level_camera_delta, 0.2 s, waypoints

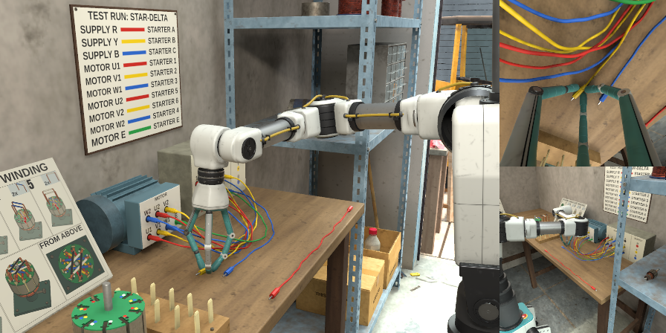R -100 522 1012, -5 100 -8, 87 1 -49, 10, tips 0 -15 198, 7 7 197, -8 6 198. Base. Camera 533, 0 27 96, 100 1 0

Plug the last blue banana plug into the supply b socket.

R500501500500500500521t500491501i512504502m491504501 B500500500
